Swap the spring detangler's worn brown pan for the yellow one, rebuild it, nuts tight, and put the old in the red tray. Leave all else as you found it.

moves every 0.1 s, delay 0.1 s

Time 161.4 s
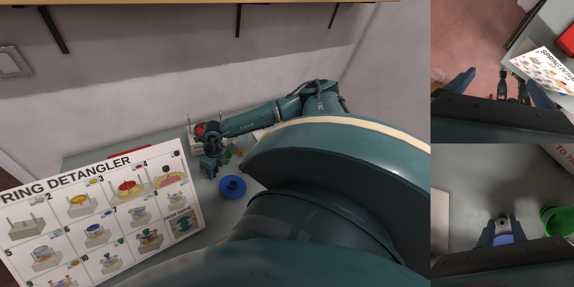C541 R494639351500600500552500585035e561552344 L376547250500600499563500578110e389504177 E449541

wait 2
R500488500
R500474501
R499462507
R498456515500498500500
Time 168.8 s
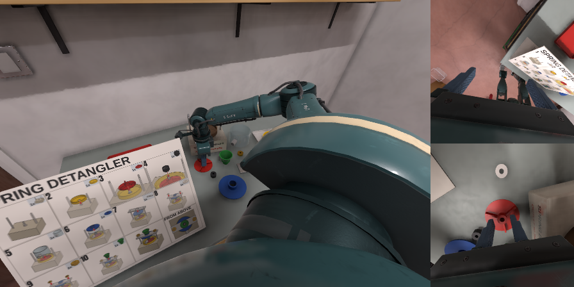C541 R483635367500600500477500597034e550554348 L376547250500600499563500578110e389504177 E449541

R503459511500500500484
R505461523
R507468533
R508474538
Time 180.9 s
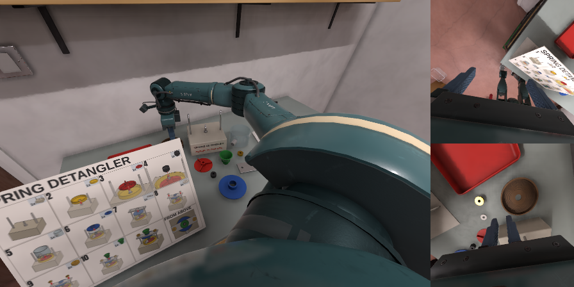C541 R452615384500600500478500598019e519553351 L376547250500600499563500578110e390504177 E449541

R554500505500505500500
R554501505499505500500
R554501504499505500500
R553501504500505500500
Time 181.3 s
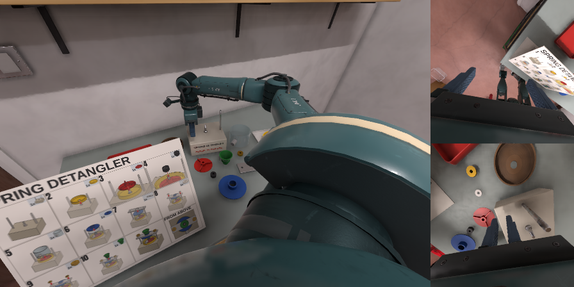C541 R475613386500600500486500599019e541551351 L376547250500600499563500578110e390504177 E449541

R553501505500505499500
R554501505499505499500
R553501505500505500500
R553501504500505500500
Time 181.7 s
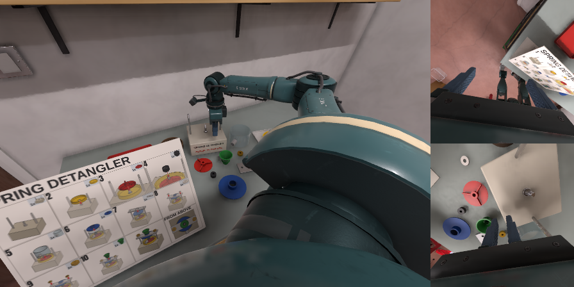C541 R498613388500600500493500600019e560548345 L376547250500600499563500578110e390504177 E449541

R554501504500505500500
R553501505500505500500
R553501505499505500500
R554501504499505500500
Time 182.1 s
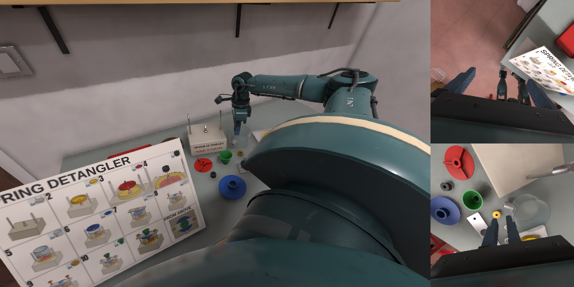C541 R522614390500600500501500600019e574544337 L376547250500600499563500578110e390504177 E449541

R554500504500505500500
R554500505500505500500e518494483
R553501505500505500500e515498485
R551503504500505500500e512497487
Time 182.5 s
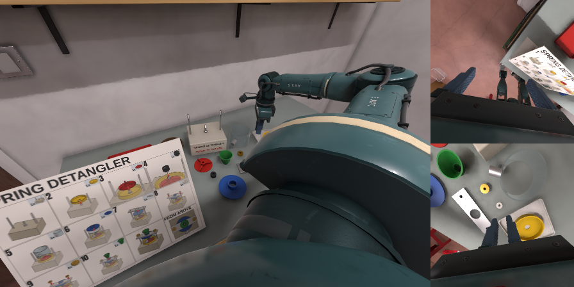C541 R546614392500600500509500600019e583540329 L376547250500600499563500578110e390504177 E449541

R546511504500505499500
R537520503500504499500
R522525502
R509524502
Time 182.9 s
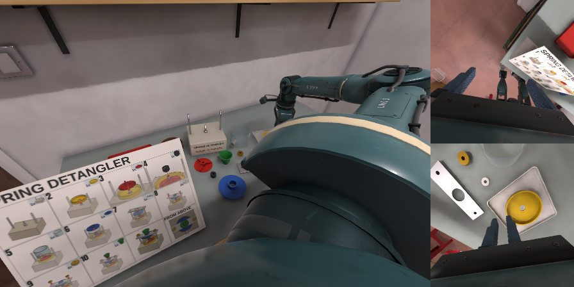C541 R566618393500600500516500599019e586539326 L376547250500600499563500578110e390504177 E449541

R503515501
R501505500
hold
hold
